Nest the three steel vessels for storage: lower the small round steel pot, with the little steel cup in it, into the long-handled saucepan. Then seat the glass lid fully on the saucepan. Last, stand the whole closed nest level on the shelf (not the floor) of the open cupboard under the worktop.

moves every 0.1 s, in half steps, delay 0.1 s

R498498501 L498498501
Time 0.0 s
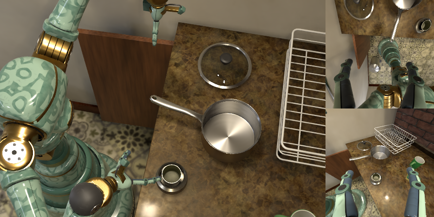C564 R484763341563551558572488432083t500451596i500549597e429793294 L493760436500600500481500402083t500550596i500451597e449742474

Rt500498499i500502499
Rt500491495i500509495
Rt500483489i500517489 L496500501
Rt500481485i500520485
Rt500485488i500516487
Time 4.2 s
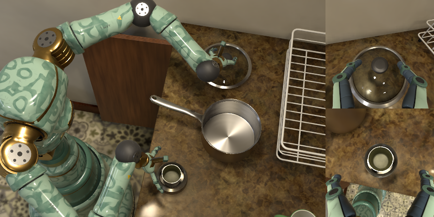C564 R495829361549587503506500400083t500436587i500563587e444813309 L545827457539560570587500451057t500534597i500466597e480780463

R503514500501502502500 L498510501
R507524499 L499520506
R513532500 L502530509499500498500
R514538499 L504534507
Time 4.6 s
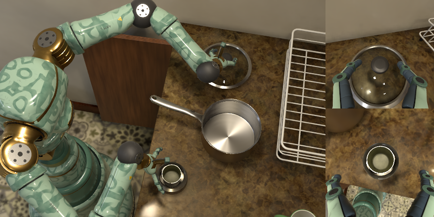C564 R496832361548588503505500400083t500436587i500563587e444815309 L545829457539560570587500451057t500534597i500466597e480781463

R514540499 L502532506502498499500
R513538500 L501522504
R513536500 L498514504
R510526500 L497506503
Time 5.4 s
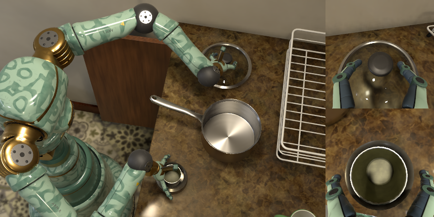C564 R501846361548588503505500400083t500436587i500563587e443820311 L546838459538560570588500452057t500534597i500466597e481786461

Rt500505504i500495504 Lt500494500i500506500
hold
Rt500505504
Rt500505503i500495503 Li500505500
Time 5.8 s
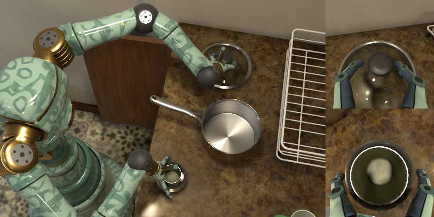C564 R501846361548588503504500400083t500440590i500560590e443821311 L546838459538560570588500452048t500529597i500471597e481786461

Rt500505503i500495503 Li500505500
Rt500505503i500495503 Lt500499500i500505500
Ri500495503 Lt500497500i500505500
Rt500499500i500495503 Lt500496500i500505500
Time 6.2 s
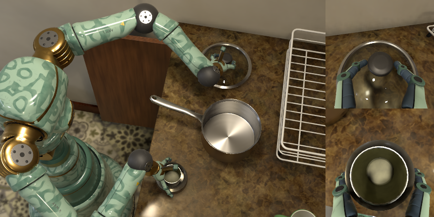C564 R501846361548588503504500400083t500446594i500555594e443820311 L546838459538560570588500452041t500528597i500476597e481786461

Rt500498499i500495503 Lt500495500i500505500
Rt500501500i500499500 Lt500499500i500501500
Rt500509504i500488504 Lt500492498i500513497
Rt500517506i500475505 Lt500484496i500523492
Rt500521506i500465504 Lt500479493i500530487
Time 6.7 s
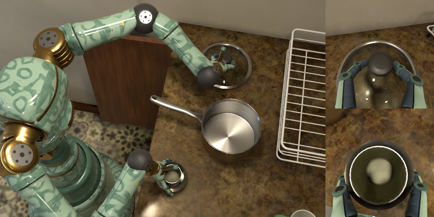C564 R501846361548588502504500400083t500449595i500550596e443820311 L546838459538560570588500452036t500525596i500478597e481786461

Rt500519504 Lt500480494
Rt500522505i500462503 Lt500479493i500529487
hold
Ri500463503
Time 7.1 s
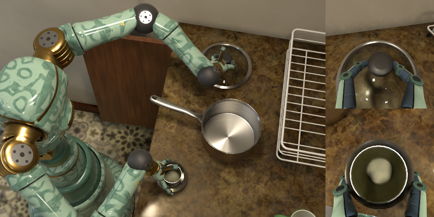C564 R501846361548588502504500400083t500451596i500548596e443820311 L546838459538560570588500452034t500524596i500479596e481786461

hold
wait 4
R500490500 L497490500
R501480502 L497482500
R504460505500498500500 L497470500
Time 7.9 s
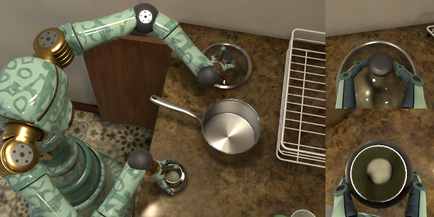C564 R502845361548588502504500400083t500450596i500548597e443820311 L546837459538560570588500452034t500524596i500479596e481785461

R510440510500496500500e528468508 L496458498
R517422515500496500500 L496448498
R524410519499494498500 L497442500
R527410524499494498500 L496442501
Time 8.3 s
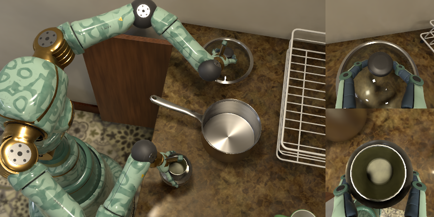C564 R505831364548588504507500400083t500450596i500548597e448814313 L546828459538560570588500452034t500524596i500479596e480781463

R534416529500494500500 L496442501
R546436537500492500500i500462502 L497440500
R558458546500490500500 L496442498
R567478554500490500500 L496448498
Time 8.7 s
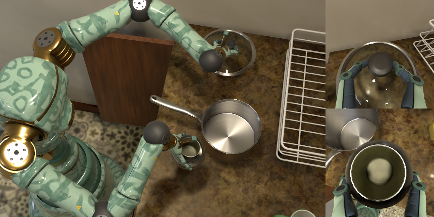C564 R515815371548588506513500401083t500450596i500548597e458805322 L546816459538560570588500452034t500524596i500479596e479776464

R575492560500490497500 L496454498
R579500562500490497500 L497466500
R578502560500490500500 L497478500
R571502555500490500500 L496488498
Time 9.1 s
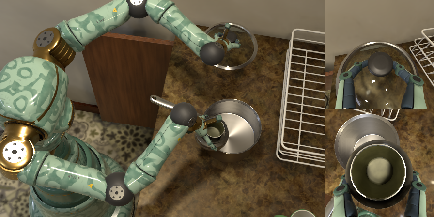C564 R532814385547588510520500402083t500450596i500548597e466799339 L546808459538560570588500452034t500524596i500479596e477772465

R561500546500492497500
R541500531500494497500
R524500519
R509498508502498499500
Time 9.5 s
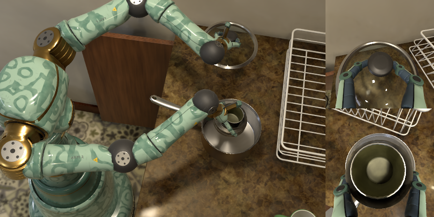C564 R544815395546588512526500403083t500450596i500548597e469792358 L546807459538560570588500452034t500524596i500479596e477771465

hold
hold
hold
hold
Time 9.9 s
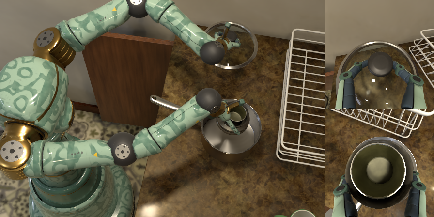C564 R545815395547588513527500404083t500450596i500548597e469790362 L546807459538560570588500452034t500524596i500479596e477771465

hold
R492498496
R488498495
hold
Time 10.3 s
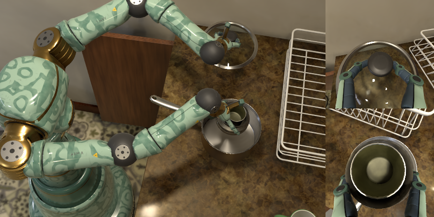C564 R545815395547587513527500404083t500450596i500548597e469790362 L546807459538560570588500452034t500524596i500479596e477771465

hold
Rt500521505i500461502
hold
R495500497
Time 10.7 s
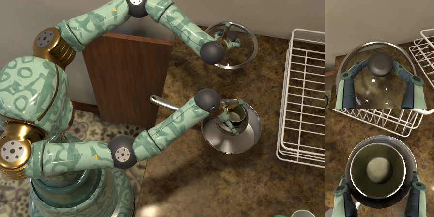C564 R545815395547587513526500404083t500450596i500547597e469791361 L546807459538560570588500452034t500524596i500479596e477771465

R495510497
R495524497
R495546497
R495564497
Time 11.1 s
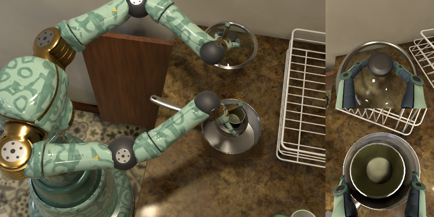C564 R545819395547587513527500404083t500449596i500547597e469793360 L546807459538560570588500452034t500524596i500479596e477771465

R495578497
R493578498e497534505
R493568498e496526508
R495552497
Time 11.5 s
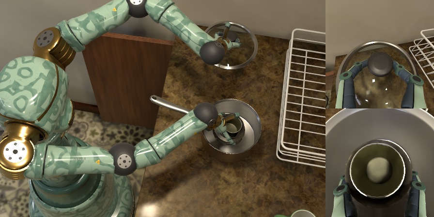C564 R545836395547588513526500404083t500449596i500547597e468801359 L546807459538560570588500452034t500524596i500479596e477771465

R493536498
R493524498
R493514498
R494506499t500513504i500477504
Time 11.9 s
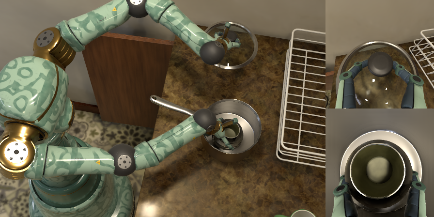C564 R545844395547587513527500404083t500449596i500547597e467806360 L546807459538560570588500452034t500524596i500479596e477771465

R496502498t500502501i500496502
Rt500498499i500501500 L496498498
R495500497t500497498i500503499
Rt500493496i500506496
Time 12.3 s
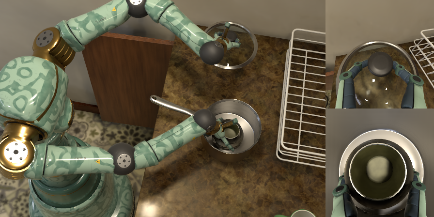C564 R545845395547587513527500404083t500447595i500550596e467806361 L546807459538560570588500452034t500524596i500479596e477771464

Rt500489492i500512492
Rt500491494i500510493
Rt500497498i500506496
hold
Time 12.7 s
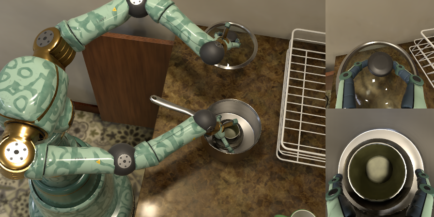C564 R545845395547587513526500404083t500437588i500560590e467806361 L546807459538560570588500452034t500524596i500479596e477771465

Rt500502501
hold
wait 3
R493486498
R493472498
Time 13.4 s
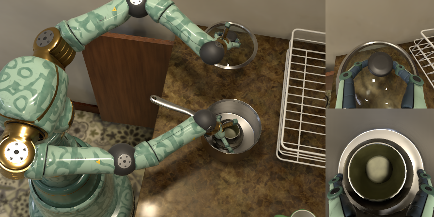C564 R545845395547588513527500404083t500438589i500561589e467806361 L546807459538560570588500452034t500524596i500479596e477771465

R493452498
R494432499
R495416497
R491406495499502498500t500506504i500494504
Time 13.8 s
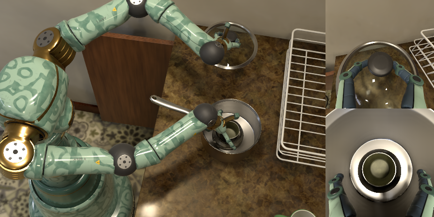C564 R545835395547587513526500404083t500438589i500561589e468802359 L546807459538560570588500452034t500524596i500479596e477771465

R480412485499502496500t500512508i500488508 L496496495
R468424474502502493500t500511507i500489507e500482446 L495496491499502498500
R453440458503506487500t500511504i500488504e493498418 L494496474500508500500t500480494i500530486
R437454445502508483500t500509501i500486502 L493496454500512500500
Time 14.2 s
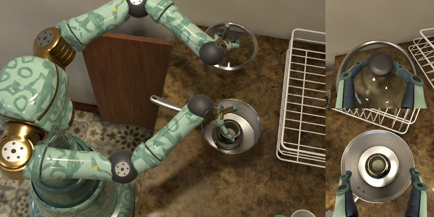C564 R540815391551585512525499403083t500450596i500551596e469796352 L546807458539560570587499451034t500524596i500479596e477771464

R431464438503508482500t500507500i500487500 L493498428500518500500
R427470436503508482500i500489500 L493500410500524500500
R424472436502508480500t500508500i500489500 L493500400500528500500
R424472436504508479500t500508500i500490500 L492498395500530500500
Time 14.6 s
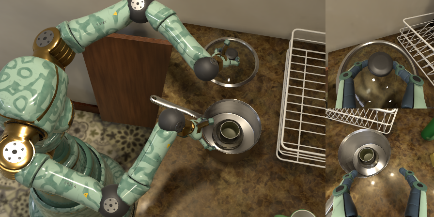C564 R526808377563577510518498402066t500458597i500535597e463800331 L546808441549560563579500438034t500524596i500479596e479770459

R426476434504508479500t500508500i500496500 L492498393500530500500e512496441
R426482434504508479500t500507500i500496500e441510424 L492500393499530498500e511496437
R426490434504508479500t500507500 L492500393499530498500
R424496436502508480500t500498500i500494499 L492498395500528500500
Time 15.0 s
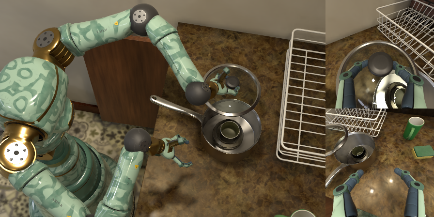C564 R512803364574567508512499401050t500468597i500529597e452803313 L545808421561560552565500424034t500524596i500479596e481769448

R432498442503508482500t500505500i500484497 L492500405500526500500
R442498452503506485500t500502500i500501500 L494500420500522500500
R459500466501504489500t500503500i500505501 L496498444500516500500
R476500481499502493500t500501500 L496498467500512500500
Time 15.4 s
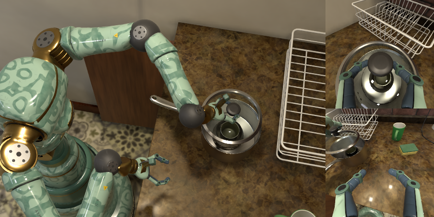C564 R497803350583555505506500400038t500472597i500521596e435806299 L545809398570560538547500412034t500524596i500479596e482770436

R489498493i500503500 L497498487
hold
R497498503
hold
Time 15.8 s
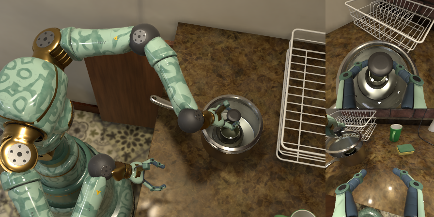C564 R495803348585553504505499400042t500473597i500526597e430806297 L545809394572560535544500410034t500524596i500479596e482771433

hold
hold
R501498504
R502498506 L497496505
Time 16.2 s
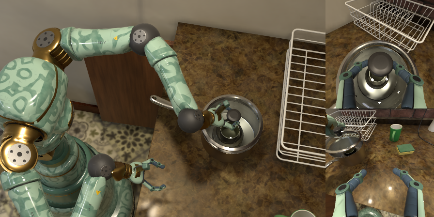C564 R495803348584553504505499400042t500473597i500526597e430805297 L545809394572560535544500410034t500524596i500479596e482771433

R501498507 L498498507
L498498504
hold
hold
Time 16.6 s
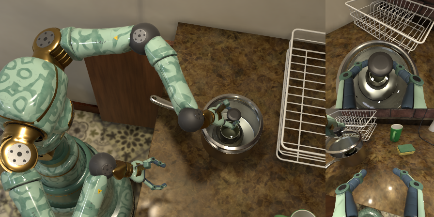C564 R496803349584553504505499400042t500473597i500526597e431806297 L545809395572560535544500410034t500524596i500479596e482771434

L497502503
L496508501
L497516500
L497522500
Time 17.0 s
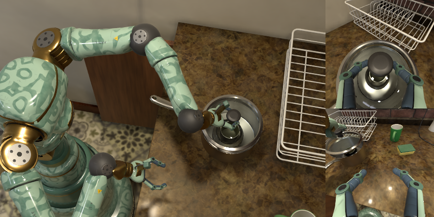C564 R496803349584553504505499400042t500473597i500526597e431806297 L545810395572560535544500410034t500524596i500479596e483771434

L496522501
L496520501
L497514503
L497508503t500485497i500524491
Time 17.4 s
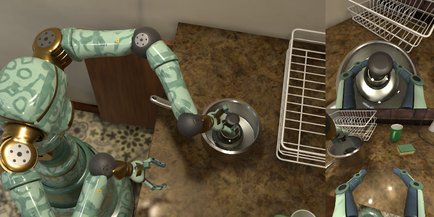C564 R496803349584553504505499400042t500473597i500526597e431806297 L545815394572560535544500410034t500524596i500479596e483774433

Lt500495499i500509498
Lt500501500i500499500
L498502501t500503500i500497500
Lt500505500i500496500
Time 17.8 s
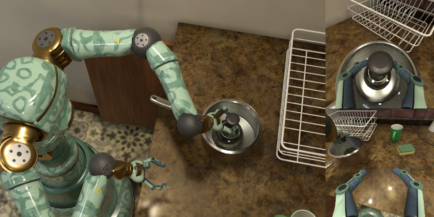C564 R496803349584553504505499400042t500473597i500526597e431806297 L545816394572560535544500410037t500525596i500477597e483774433

Lt500509500i500489500
Lt500507500
L497498503t500504500i500494500
hold
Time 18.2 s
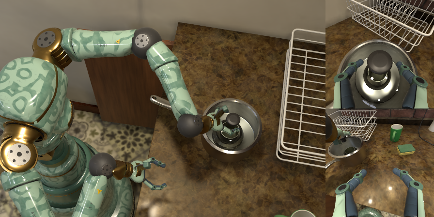C564 R496803349584553504505499400042t500473597i500526597e431806297 L545816394572560535544500410055t500533596i500467597e483775433

hold
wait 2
L496488501
L493474501
L490454500498504501500
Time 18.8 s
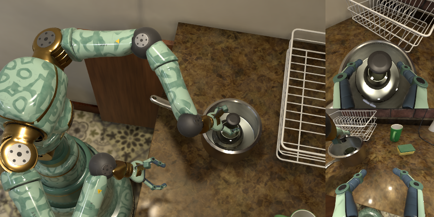C564 R496803349584553504505499400042t500473597i500526597e431806297 L544815394572560535544500410056t500534596i500467597e483774433

L486436499500508503500
R498500504 L480422498499514506500
R501500507502502499500 L475414497501522507500
R508504522502506499500 L472412497500528510500
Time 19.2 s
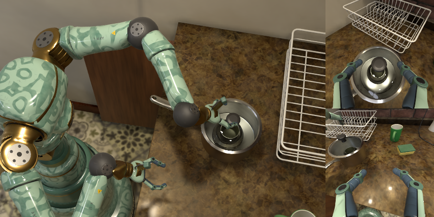C564 R496803349585553504505500400042t500473597i500526597e431806297 L541800393573562529536501407056t500534596i500467597e481767436

R514512543500510500500e552510532 L471412496499532511500
R525518565498514501500 L472414497499534511500
R533522581500516500500 L470414498500534513500
R536526592500520500500 L472414497500534513500
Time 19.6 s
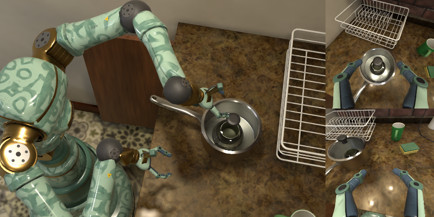C564 R499806357585553498498500400042t500473597i500526597e442808305 L536784392572568514516503401056t500534596i500467597e477758443

R536528595499522498500 L469414494499534511500
R536528597499520498500 L469412494499534511500
R537528596502520499500e548522616 L471412496502534512500
R539528595502522499500e530536625 L471414496502534512500
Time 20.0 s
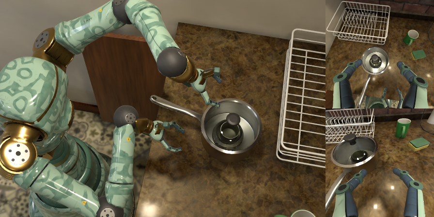C564 R509813380583553484481500402042t500473597i500526597e459813327 L529763390566575493486503401056t500534596i500467597e473752446

R538526593500520500500e514540631 L469416494499534511500
R532524587500518500500e503530621 L472422494500530510500
R527522574500516500500e495518605 L477434493502526509500
R519516552502512499500e491510577 L482452494501518507500
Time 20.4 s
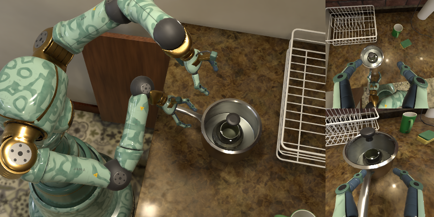C564 R517819399580553472466500406042t500473597i500526597e462820355 L524745389556580479463501407056t500534596i500467597e469747441

R513508531500506497500e494502546 L486470496500512503500
R506504513500502500500 L492486496
R500500503
hold
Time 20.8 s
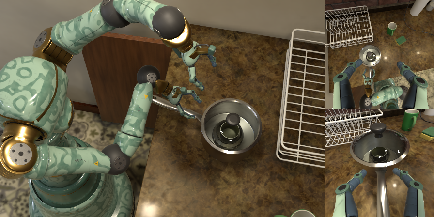C564 R520821406579553468462500407042t500473597i500526597e461821366 L522740388552581474456500410056t500534596i500467597e467744437

hold
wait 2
R497498497 L496500498
R496498495 L496500495
R496498495
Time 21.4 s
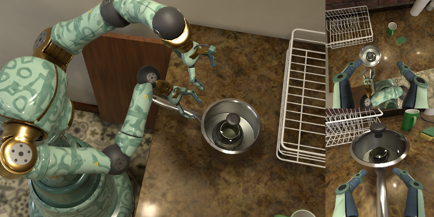C564 R520821405579553468462500407042t500473597i500526597e461821366 L522740388552581474456500410056t500534596i500467597e467744437

L495500497
hold
hold
R496504498
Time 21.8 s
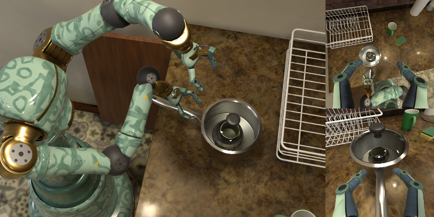C564 R519821405579553468462500407042t500473597i500526597e461821366 L522740387552581475456500410056t500534596i500467597e467744437

R496514498
R497524497
R497534497
R496538498e481530502
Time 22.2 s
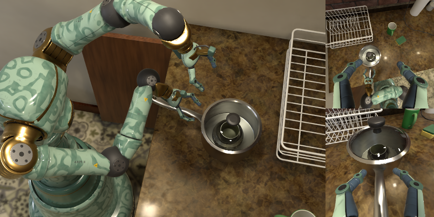C564 R519825405579553468462500407042t500473597i500526597e460823365 L522740387552581475456500410056t500534596i500467597e467744437

R496536498499498498500e481530502
R496528498
R497518497
hold
